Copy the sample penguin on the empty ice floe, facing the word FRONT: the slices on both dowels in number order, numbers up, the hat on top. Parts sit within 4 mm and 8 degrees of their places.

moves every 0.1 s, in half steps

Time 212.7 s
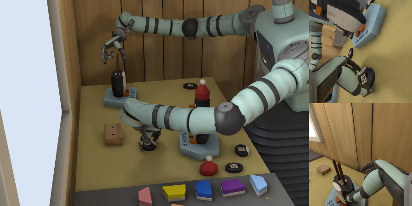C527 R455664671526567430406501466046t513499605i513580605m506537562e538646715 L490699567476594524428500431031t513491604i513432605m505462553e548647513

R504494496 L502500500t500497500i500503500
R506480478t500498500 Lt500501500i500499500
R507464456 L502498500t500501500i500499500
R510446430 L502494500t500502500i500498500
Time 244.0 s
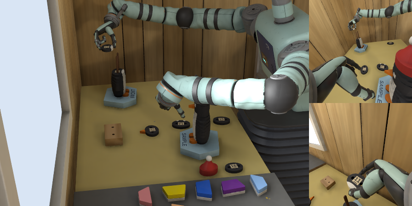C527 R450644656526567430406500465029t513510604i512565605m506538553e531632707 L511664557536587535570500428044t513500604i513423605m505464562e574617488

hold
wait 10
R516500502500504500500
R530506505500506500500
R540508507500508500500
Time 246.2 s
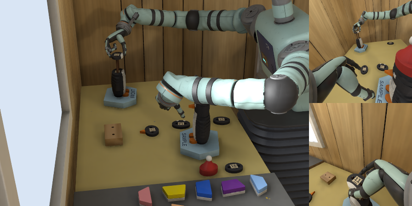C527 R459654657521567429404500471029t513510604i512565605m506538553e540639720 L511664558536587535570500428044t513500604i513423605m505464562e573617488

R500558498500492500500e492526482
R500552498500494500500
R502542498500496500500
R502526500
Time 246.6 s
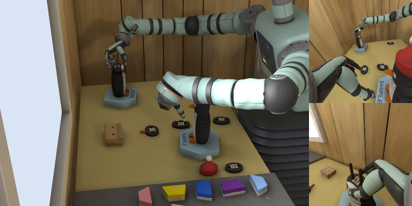C527 R459666657525566429406500467029t513510604i512565605m506538553e540644718 L511664558536587535570500428044t513500604i513423605m505464562e573617488

R502516500
R504506500
hold
hold
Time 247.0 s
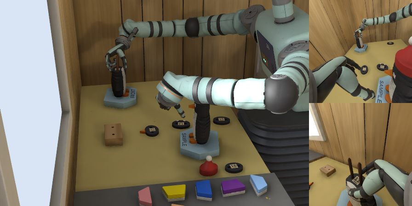C527 R459668657525567430406500467029t513510604i513565605m506538553e540646718 L511664557536587535570500428044t513500604i513423605m505464562e573617488

hold
R502498500t500506500i501494500
R502500500t499500500i500500501
Rt500499500i500501500
R502498500t500498500i500501500
R502494502t500498500i500502499
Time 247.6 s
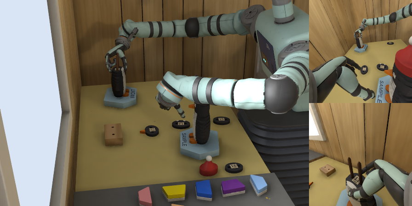C527 R459668657525567430406500467032t513508605i513566606m506538553e540646717 L511664558536587535570500428044t513500604i513423605m505464562e573617488

R500488508t500497500i500503500
R493476524t500493500i500510500m500499503
R487466540t500488500i500514500m500498506
R485460548i500512500m500498506
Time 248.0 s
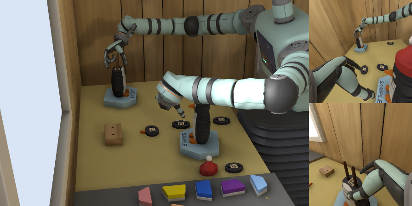C527 R457664662525566430406500467043t513501605i513576606m506537556e539643717 L511664558536587535570500428044t513500604i513423605m505464562e573617488

R491462552t499495500m500500505
R517478546502496500500m500500504
R547498537504494500500
R579518528504492502500
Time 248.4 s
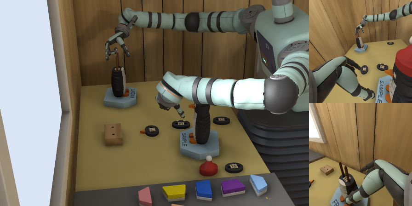C527 R460660671526567431406501465051t512496605i513583606m506536562e542641722 L511664557536587535570500428044t513500604i513423605m505464562e573617488

R603532524506488502500
R614540521506486502500
R616544519504486502500e581500560
R616544517504486502500
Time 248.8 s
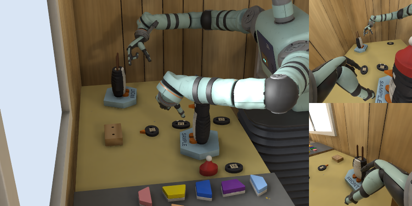C527 R483669676530571437410500457051t512496605i513583606m506536562e561642737 L511664558536587535570500428044t513500604i513423605m505464562e573617488

R618544517506486502500
R618544517506486502500
R620544517504486502500
R620544519504486502500
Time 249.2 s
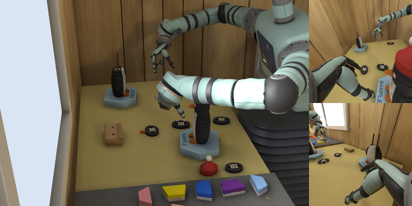C527 R509679679533575443414499449051t512496605i513583606m506536562e580638746 L511664558536587535570500428044t513500604i513423605m505464562e573617488

R616546517504486500500
R604550514504486500500
R584550512504488502500
R554542507
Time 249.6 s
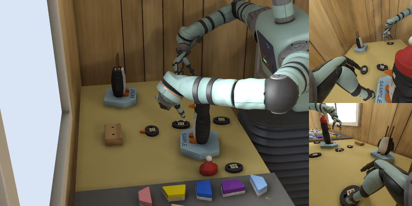C527 R530691683537578448419499442051t512496605i513583606m506536562e595635749 L511664558536587535570500428044t513500604i513423605m505464562e573617489

R528530503e510508500
R512516500502498498500e498502500
hold
hold
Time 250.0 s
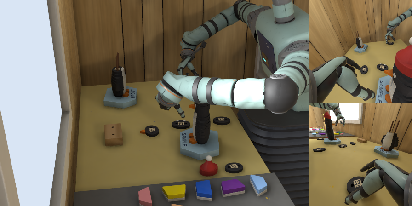C527 R534695683538578450420500441051t512496605i513583606m506536562e597637750 L511664558536587535570500428044t513500604i513423605m505464562e573617489

hold
R502496500
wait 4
R500496500
hold
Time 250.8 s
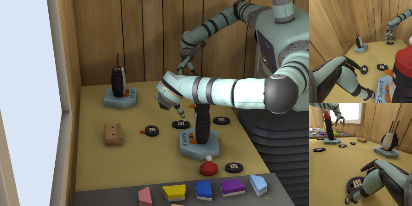C527 R533695683538578450420501440051t512496605i513583606m506536562e597636749 L511664558536587535570500428044t513500604i513423605m505464562e573617489

hold
hold
R500510500t500505500i500495500
R498522500t500510500i500490500
R500518500t500510500i500490500
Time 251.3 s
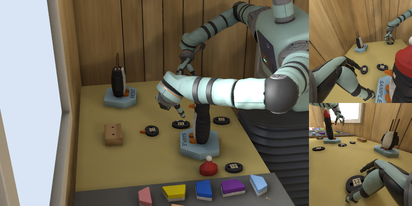C527 R533698683538578449420501440043t512501605i513577606m506536562e596639749 L511664558536587535570500428044t513500604i513423605m505464562e573617489

R502508502t500509500i500490500
Rt500499500i500501500
R502498500t500504500i500496500m500500499
Rt500508499i500492499m500500498
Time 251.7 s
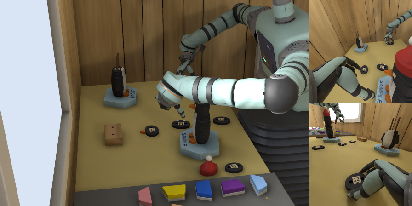C527 R533699683538578450420500440035t513506605i513571606m506536562e596640749 L511664558536587535570500428044t513500604i513423605m505464562e573617489

Rt500510499i500490499m500500497
Rt500510499i500489499
Rt500511499i501488499m500500497
Rt500511499
R502494500t500511499m500500497
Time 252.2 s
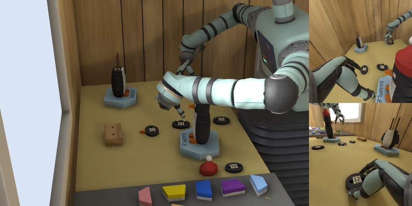C527 R533699683538578450420500440031t513509605i513569605m506536558e596640749 L511664558536587535570500428044t513500604i513423605m505464562e573617489

R498472498
R490448496500506500500
R464430489500520500500m500500498
R434422481500536500500
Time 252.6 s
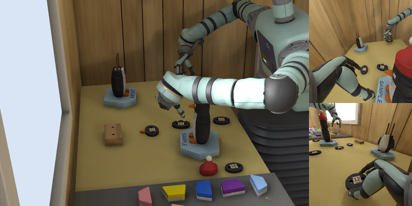C527 R529690682534578447416501446031t513509605i513569605m506536555e594633750 L511664558536587535570500428044t513500604i513423605m505464562e573617489

R415430474500544500500e448434493
R409442472500548502500m500501499
R417450476498544502500
R432454484498536502500
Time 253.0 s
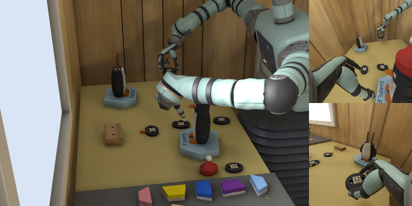C527 R509677676516578439403501476031t513509605i513569605m506537554e583620747 L511664558536587535570500428044t513500604i513423605m505464562e573617489

R442458489500530502500
R444458489500526502500
R442456491500528502500
R436450491500530502500
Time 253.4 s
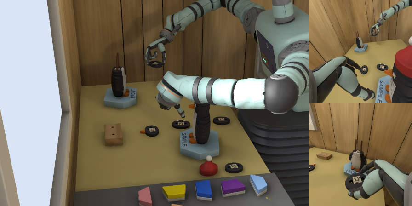C527 R495668674503578437400501497031t513509605i513569605m506537554e577620745 L511664558536587535570500428044t513500604i513423605m505464562e573617488

R430442490500536502500
R424434490502542502500
R420426492502548502500
R416420492500554502500
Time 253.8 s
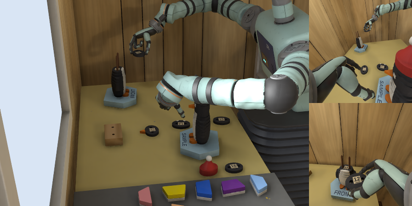C527 R478655673484578439404501527031t513509605i513569605m506537554e565625741 L511664558536587535570500428044t513500604i513423605m505464562e573617488

R418422490500556502500
R424430488502554502500
R446456483502540502500
R472480481502524502500
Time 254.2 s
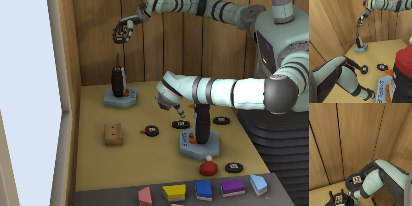C527 R461641671463578449420501559031t513509605i513569605m506537554e549626731 L511664557536587535570500428044t513500604i513423605m505464562e573617488

R488492490
hold
hold
hold
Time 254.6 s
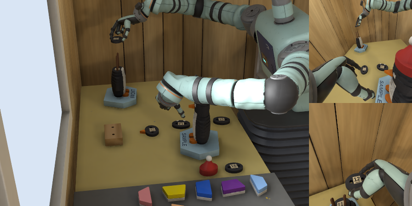C527 R459641670460578451422500563031t513509605i513569605m506537554e546626728 L511664558536587535570500428044t513500604i513423605m505464562e573617488

hold
hold
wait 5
R504506482500502500500
R507514464
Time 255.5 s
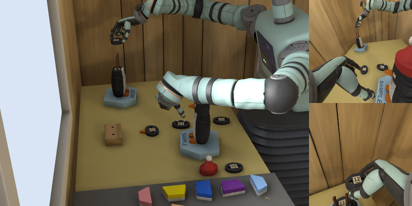C527 R460642667460578452423500564031t513509605i513569605m506537554e545627727 L511664558536587535570500428044t513500604i513423605m505464562e573617488

R507520452500504500500
R507522448
R507520458500502500500t501511499i500488499m500501499
R505518474
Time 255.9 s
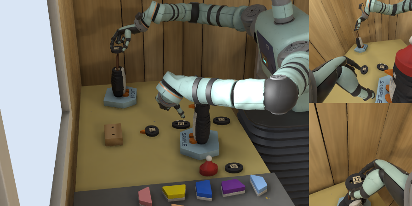C527 R460647657459578453424500565031t513509605i513569605m506538553e540630722 L511664557536587535570500428044t513500604i513423605m505464562e573617488

R504516488
R504514498
R502518502
R500526502500498500500
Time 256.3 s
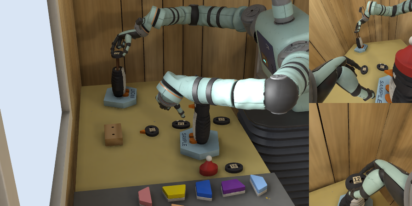C527 R460652657459578452424500565032t513509605i512569605m506538553e540633721 L511664557536587535570500428044t513500604i513423605m505464562e573617488

R500542500500494500500
R500550498500492500500
R500546500498494500500
R500536500498496500500
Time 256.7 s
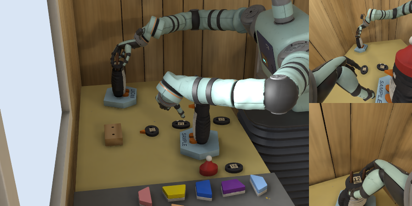C527 R460662656462578450421501561032t513509605i512569605m506538553e541638722 L511664558536587535570500428044t513500604i513423605m505464562e573617488

R502522502
R502512502
R502506500
hold
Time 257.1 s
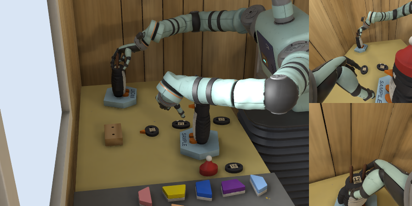C527 R460665656462578450421500561032t513509605i512569605m506538553e542640722 L511664557536587535570500428044t513500604i513423605m505464562e573617488

hold
Rt499509499i501491499
Rt500503500i501497500
Rt500499500i500501500
Rt500499500
R504496504t500498500i499502500
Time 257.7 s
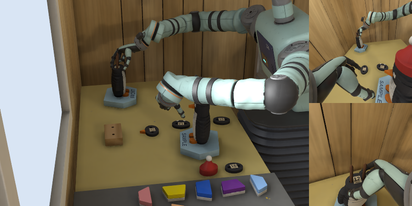C527 R460666656462578450421501561034t513507605i512570605m506538553e542640722 L511664557536587535570500428044t513500604i513423605m505464562e573617488

R508490508t500498500i500502500
R518478520t500495500i500506500m500500501
R527468531t499490500i500511500m500499505e521470528
R533460539t499488500i500512500
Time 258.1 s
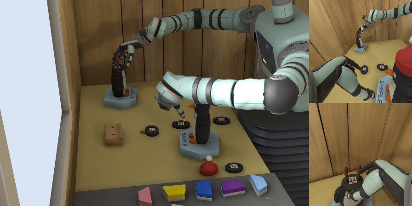C527 R463662660462578450421500561042t513502605i512577606m506538554e545637726 L511664557536587535570500428044t513500604i513423605m505464562e573617488

R535454539502496500500m500500505
R534446515504484498500m500500505
R530436485506470496500i501501500
R527428453508454494500m500499503
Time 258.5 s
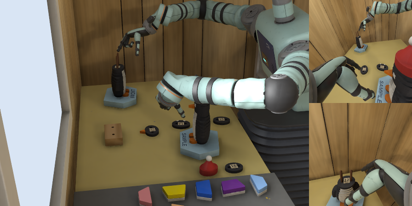C527 R470651663469579448414500551055t512493604i512585605m506537561e550628732 L511664558536587535570500428044t513500604i513423605m505464562e573617489

R524426431510444494500
R522432420512440496500
R522444416512438498500
R522460416512438498500
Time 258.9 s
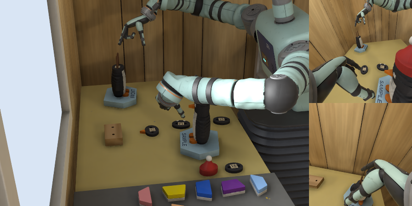C527 R476637646495585448400500510055t512493604i513586605m506536562e543623725 L511664558536587535570500428044t513500604i513423605m505464562e573617489

R522478418512440500500
R522498418510440502500
R524516419510438504500
R524532423510440504500
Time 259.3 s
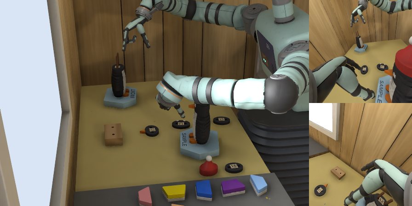C527 R480637629516590458407500464055t512493604i513586605m506536562e534626713 L511664557536587535570500428044t513500604i513423605m505464562e573617489

R524544427510440506500
R522554430510440508500
R522564432508440510500
R521574436508440510500
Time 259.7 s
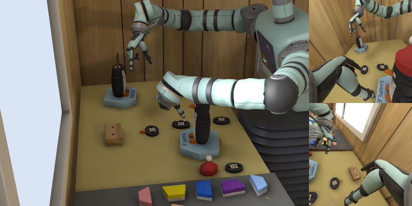C527 R485650613527593476433500426055t512493604i513586605m506536562e527634699 L511664557536587535570500428044t513500604i513423605m505464562e573617488

R521580440508440512500
R521584442504440512500
R521590444504440512500
R521594446502442514500
